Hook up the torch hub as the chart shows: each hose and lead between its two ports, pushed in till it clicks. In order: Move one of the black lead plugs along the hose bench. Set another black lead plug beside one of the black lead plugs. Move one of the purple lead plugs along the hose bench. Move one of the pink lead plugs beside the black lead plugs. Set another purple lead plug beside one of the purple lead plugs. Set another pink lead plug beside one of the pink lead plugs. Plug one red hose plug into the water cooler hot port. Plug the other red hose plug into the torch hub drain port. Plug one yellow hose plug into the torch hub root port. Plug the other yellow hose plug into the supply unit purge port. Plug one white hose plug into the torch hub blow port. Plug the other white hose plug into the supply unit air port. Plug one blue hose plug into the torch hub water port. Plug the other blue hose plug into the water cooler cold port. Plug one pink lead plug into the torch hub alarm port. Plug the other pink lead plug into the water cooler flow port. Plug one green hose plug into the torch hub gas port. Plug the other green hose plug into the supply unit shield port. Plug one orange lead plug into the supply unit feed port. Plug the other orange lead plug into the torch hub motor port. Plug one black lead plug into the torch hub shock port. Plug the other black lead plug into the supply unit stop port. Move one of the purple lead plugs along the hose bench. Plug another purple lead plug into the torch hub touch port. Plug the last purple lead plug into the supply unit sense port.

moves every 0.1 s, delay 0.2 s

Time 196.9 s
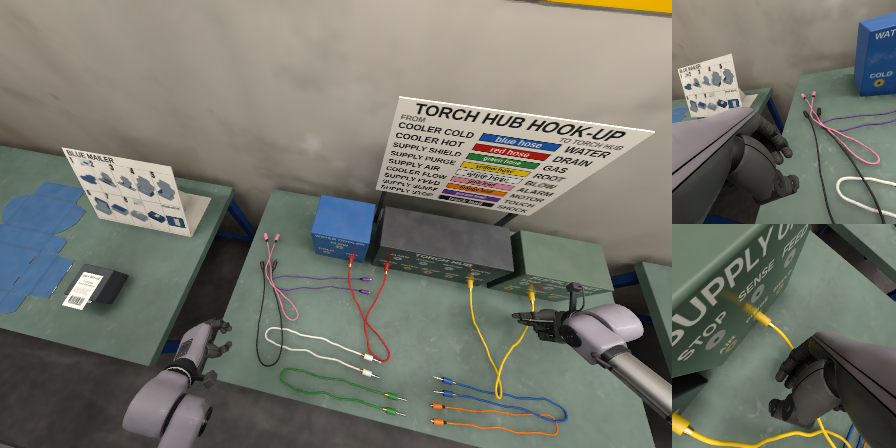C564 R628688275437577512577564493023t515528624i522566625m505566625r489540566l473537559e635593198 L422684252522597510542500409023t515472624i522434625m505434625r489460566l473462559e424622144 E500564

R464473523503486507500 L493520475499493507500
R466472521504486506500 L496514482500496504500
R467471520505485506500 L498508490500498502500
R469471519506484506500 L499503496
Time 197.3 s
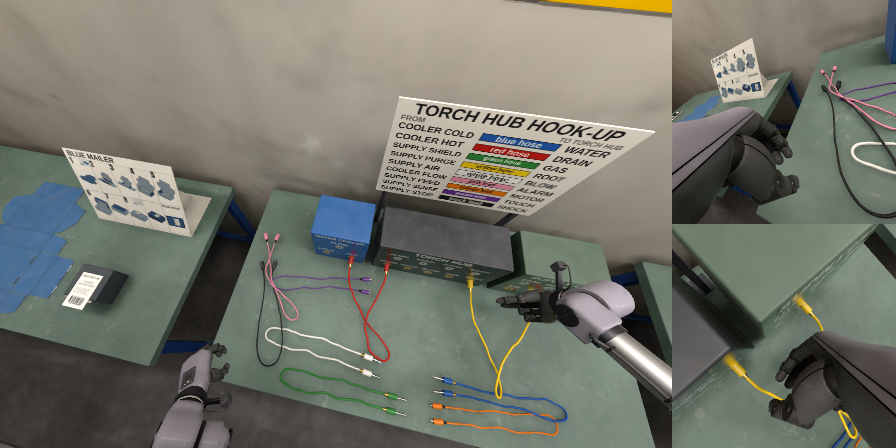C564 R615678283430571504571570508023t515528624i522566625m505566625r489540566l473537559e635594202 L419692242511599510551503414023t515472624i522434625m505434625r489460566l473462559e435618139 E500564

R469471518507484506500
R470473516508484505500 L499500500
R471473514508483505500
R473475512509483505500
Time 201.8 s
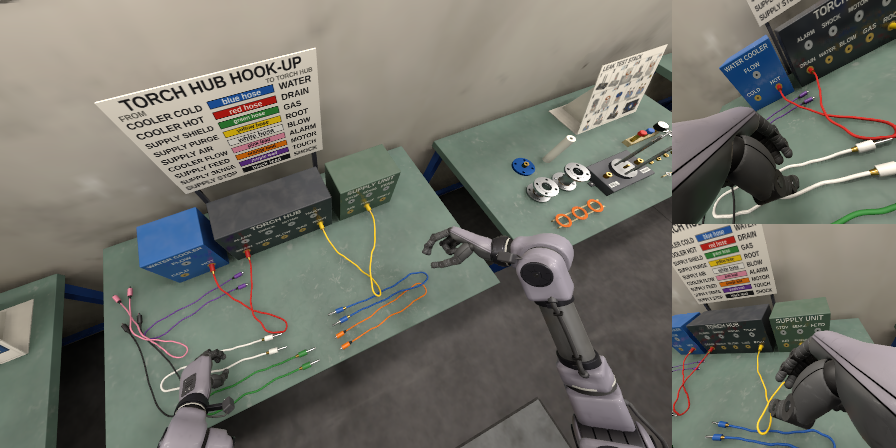C564 R559647303437572472474514595023t515528624i522566625m505566625r489540566l473537559e612629214 L419694240510599510552504414023t515472624i522434625m505434625r489460566l473462559e435617139 E500564

L498499501500500500500 B489480458
B492485468
B495490480
B498496492
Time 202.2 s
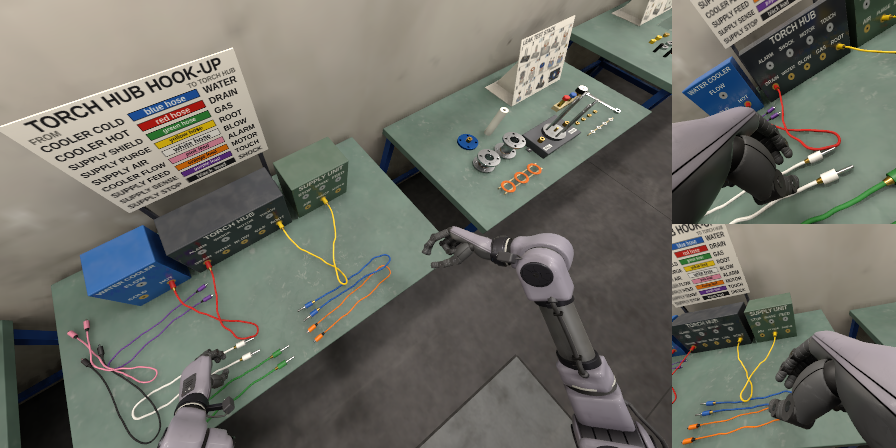C564 R559647303437572472474514595023t515528624i522566625m505566625r489540566l473537559e613629213 L419694240510599510552503414023t515472624i522434625m505434625r489460566l473462559e435617139 E500564

hold
hold
hold
hold
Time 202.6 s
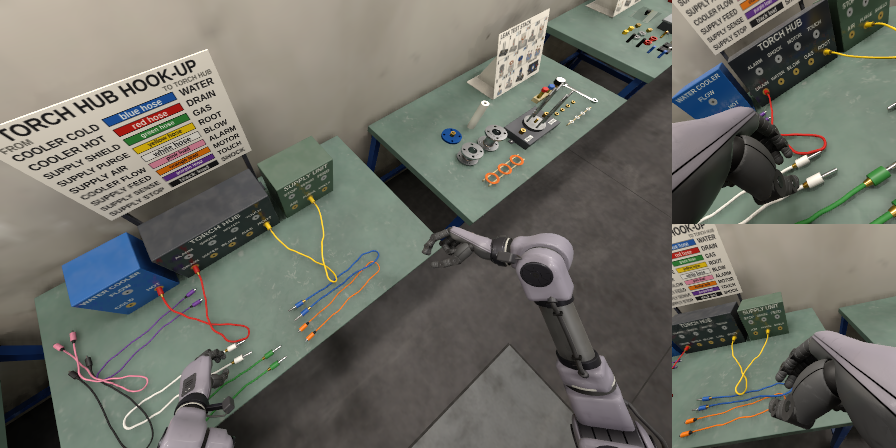C564 R558647303437572472474514595023t515528624i522566625m505566625r489540566l473537559e612629214 L419694240510599510552504414023t515472624i522434625m505434625r489460566l473462559e435617139 E500564

hold
L501507501
L502514501500501500500
L504519503
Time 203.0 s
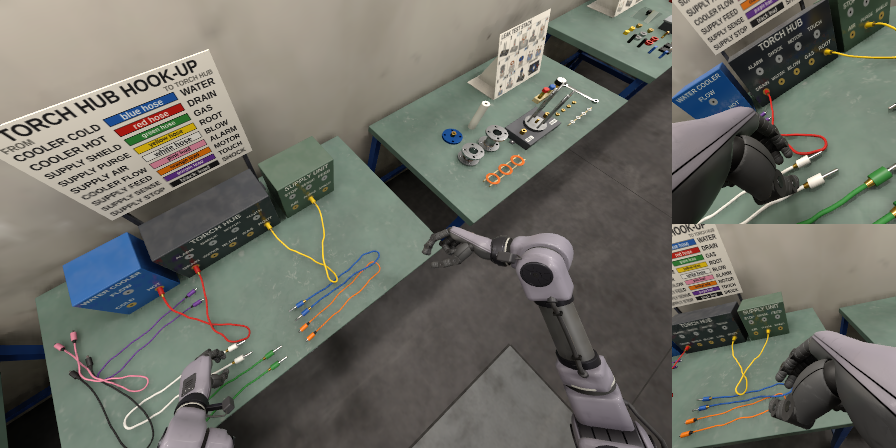C564 R558647303437572472474514595023t515528624i522566625m505566625r489540566l473537559e612629214 L419694240510599510552504414023t515472624i522434625m505434625r489460566l473462559e435618139 E500564

L505522504500502500500
L506523504
L505523503500502500500
L502522502
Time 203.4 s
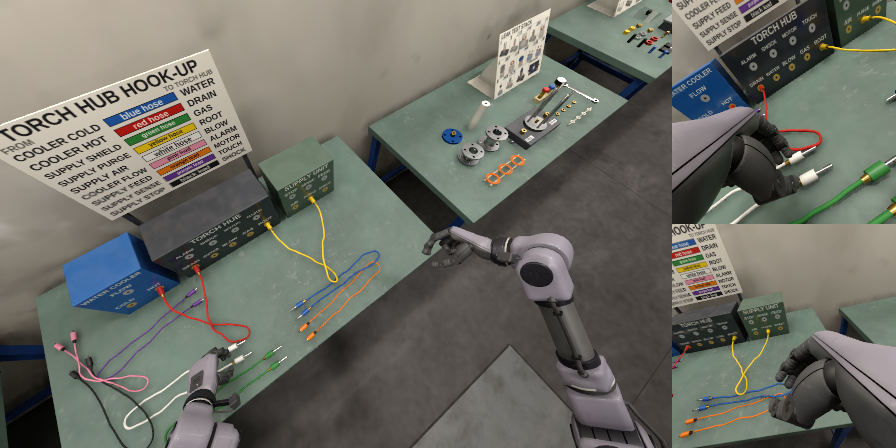C564 R559647303437572472474514595023t515528624i522566625m505566625r489540566l473537559e612629214 L421702241510599510550504413023t515472624i522434625m505434625r489460566l473462559e438623143 E500564

L500521501
L500515500
L500510500
L500505500
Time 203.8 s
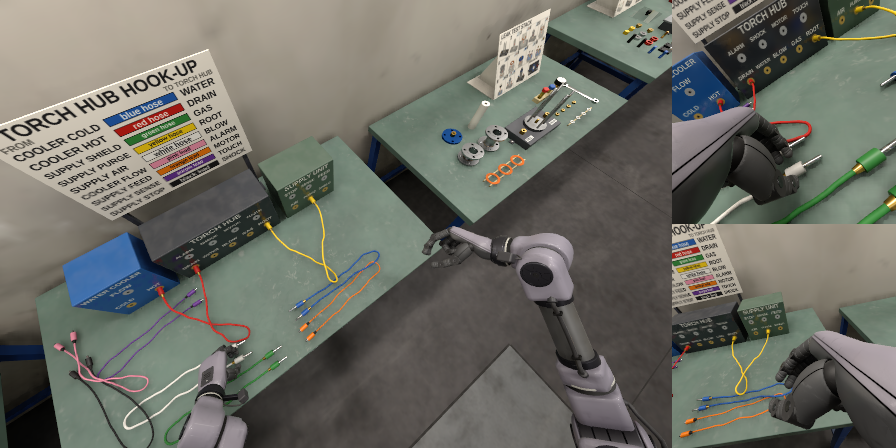C564 R559647303437572472474514595023t515528624i522566625m505566625r489540566l473537559e612629214 L422712242510599510549504413023t515472624i522434625m505434625r489460566l473462559e439626146 E500564

hold
hold
hold
Lt500497500i500504500m500503500
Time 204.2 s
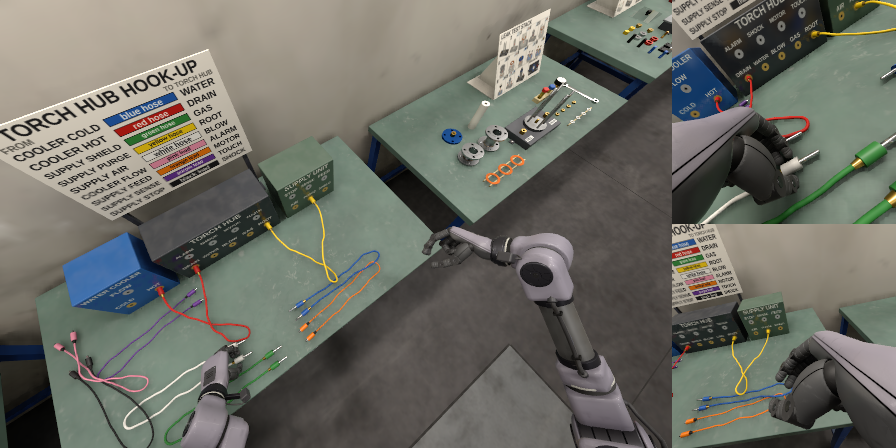C564 R559647303437572472474514595023t515528624i522566625m505566625r489540566l473537559e612629214 L422713242510599510549504413022t515472624i522434625m505435625r489460566l473462559e438626146 E500564

Lt500495500i499505500m500504500
Li499506500m500504500
Lt500494500i499506500m500505500
Lt500494500i499506500m500505500
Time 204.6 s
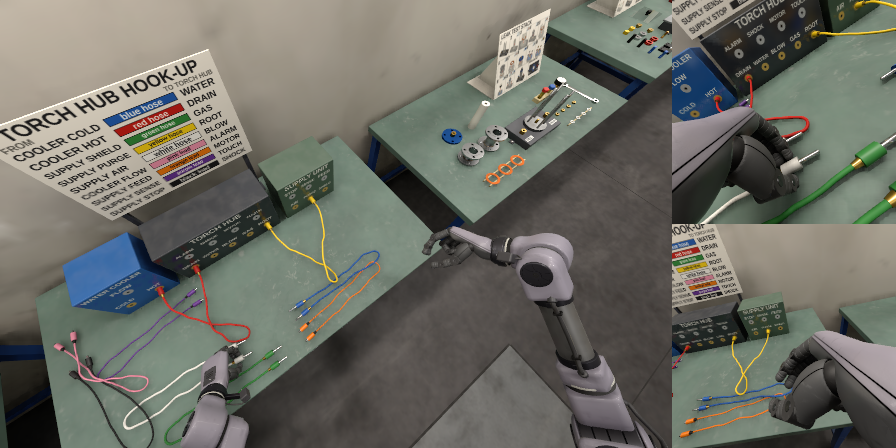C564 R559647303437572472474514595023t515528624i522566625m505566625r489540566l473537559e612629214 L422713242510599510549503413015t515469625i522440626m505439625r489460566l473462559e438626146 E500564

Lt500499499i500501499m500505500
Lt501491497i500505498m500502499
Lt502476491i499511495m500508495r500500497l500500498
Lt504464484i499517493m500514492
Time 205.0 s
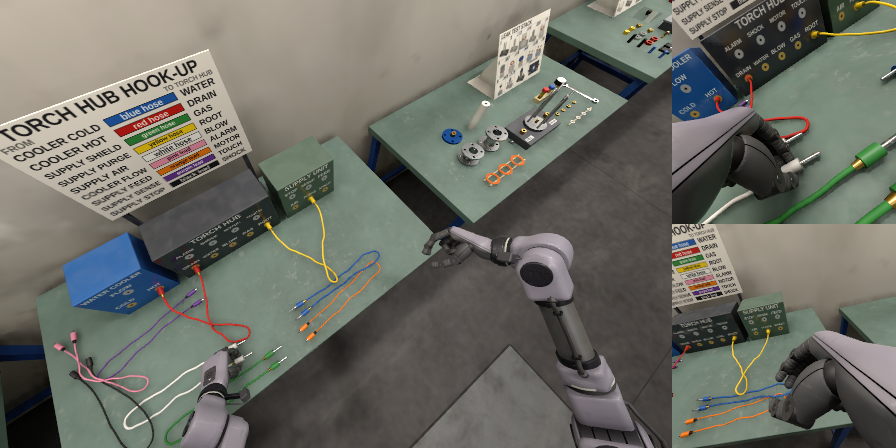C564 R558647303437572472474514595023t515528624i522566625m505566625r489540566l473537559e612629214 L421713242510599510549504413012t515469624i521442625m505442625r489460566l473462559e438627146 E500564

Lt505463482i498519492m500516491r500500497l500500497
Lr500500497
Li498520492r500500497l500500498
Li498520491r500500497l500500498
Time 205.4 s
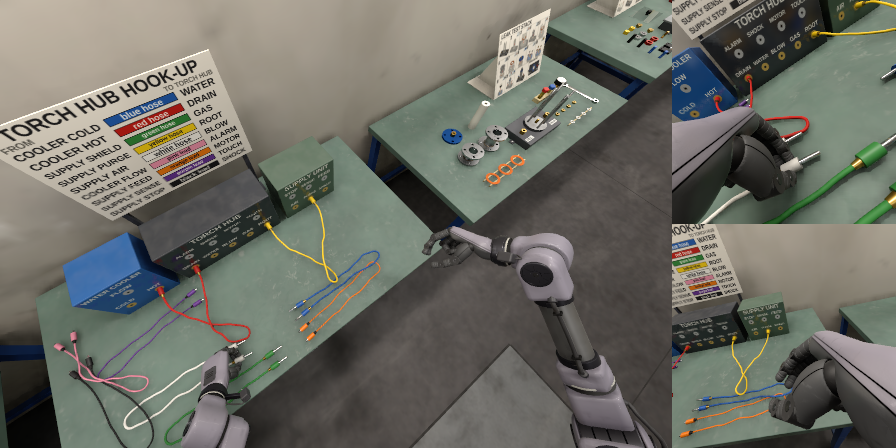C564 R559647303437572472474514595023t515528624i522566625m505566625r489540566l473537559e612629214 L422713242510599510549504413009t514466624i521442625m505442625r489460562l473462556e438627146 E500564

Lr500500497l500500498
hold
Lr500499497l500499498
L500495500t504471487i499517493m500513493l500499498
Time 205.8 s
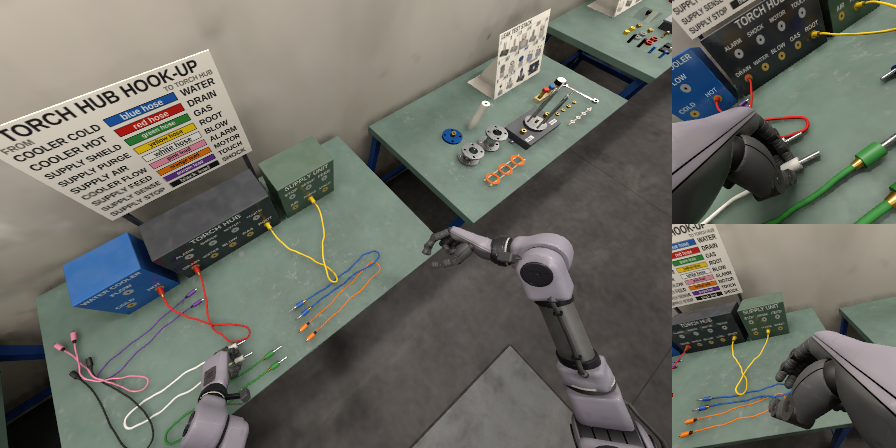C564 R559647303437572472474514595023t515528624i522566625m505566625r489540566l473537559e612629214 L422713242510599510549504413009t514466624i521442625m505442625r489460558l473462554e438627146 E500564

L499486501t504475490i499514494m500511495
L495474506499496499500t503480493i499512496m500509496r500499499l500499498
L491464512498491498500t503487496i499508497m500506497
L487460517496487498500i499509497r500498499l500499499
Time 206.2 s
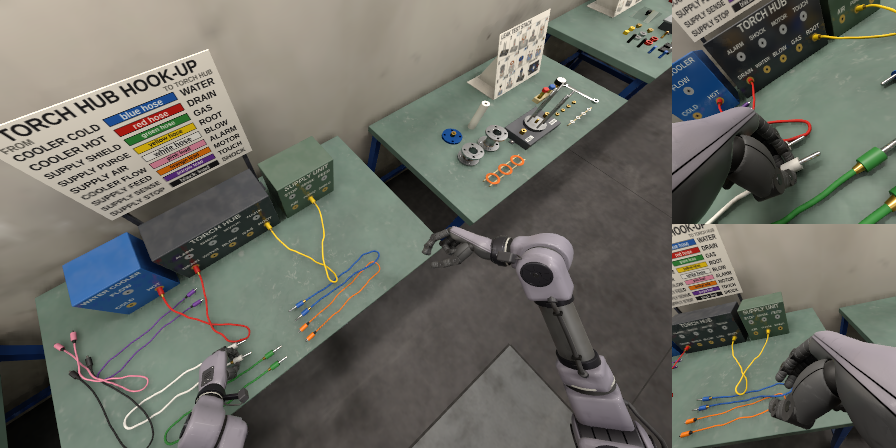C564 R559647303437572472474514595023t515528624i522566625m505566625r489540566l473537559e612629214 L421707243511599510551503414009t515466624i521442626m505441625r488459556l473461552e438625145 E500564

L485462521495484497500t502485495
L484465524495482496500t502484495l500499500
L484469525495481496500
L485471526495480496500
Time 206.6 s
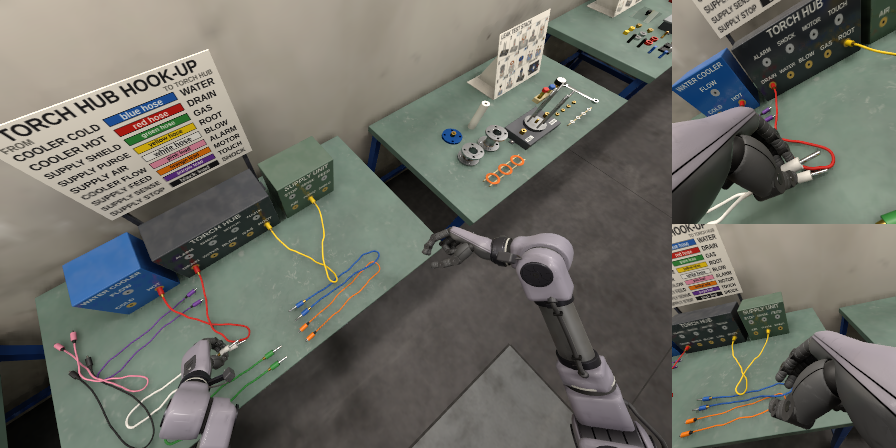C564 R559647303437572472474514595023t515528624i522566625m505566625r489540566l473537559e612629214 L414690252515599506571494430010t515467624i521442626m505441625r488457555l472460551e433629149 E500564

L486474528496480496500
L486476530496479495500
L487480530496479494500t502486496
L489483531497479494500
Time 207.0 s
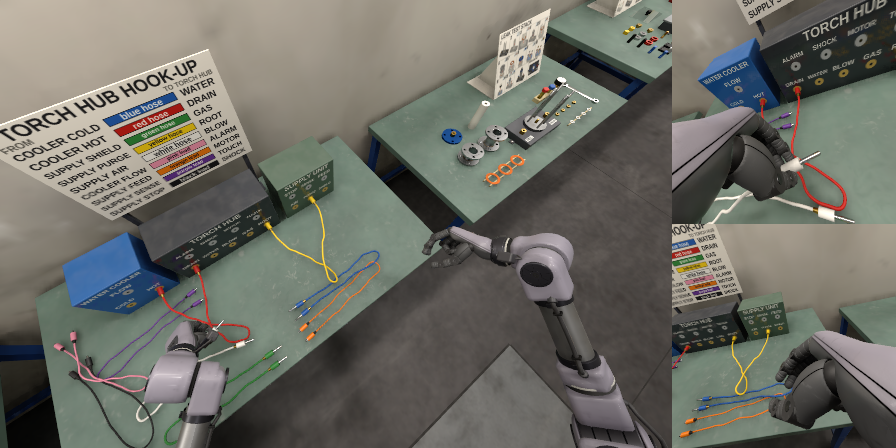C564 R559647303437572472474514595023t515528624i522566625m505566625r489540566l473537559e612629214 L409680262520598506586486451010t515467624i521442626m505441625r488457555l472460551e425639165 E500564

L492487533497479494500
L495492535497479494500
L498497537498479494500
L503502535499479493500
